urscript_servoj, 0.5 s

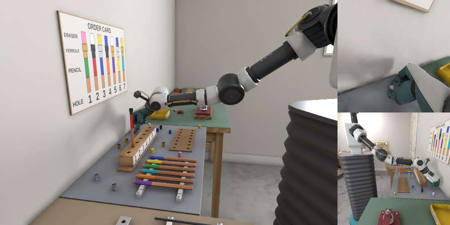R joints 37 31 41 7 -44 60, 573 -605 900, 34 14 -93, 38 -92 0, 4, tips 15 33 124, 15 60 126, 7 44 74, -10 40 66, -21 39 60. Torso joints 439. Base. Camera 612 414 1254, -20 -95 -26, -98 21 -1
servoj([0.6458, 0.5468, 0.7174, 0.1239, -0.7594, 1.0463])
rq_move(245)
set_thumb([0.015, 0.033, 0.124])
set_index([0.015, 0.060, 0.126])
set_middle([0.007, 0.044, 0.074])
set_ring([-0.010, 0.040, 0.066])
set_little([-0.021, 0.039, 0.060])
set_torso([0.439])
set_base([0.000, 0.000, 0.0000])

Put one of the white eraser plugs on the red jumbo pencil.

servoj([0.6423, 0.5484, 0.7258, 0.1245, -0.7645, 1.0484])
rq_move(255)
set_thumb([0.015, 0.036, 0.124])
set_index([0.016, 0.054, 0.125])
set_middle([0.007, 0.044, 0.071])
set_ring([-0.010, 0.040, 0.064])
set_little([-0.021, 0.039, 0.058])
set_base([0.000, 0.000, 0.0003])
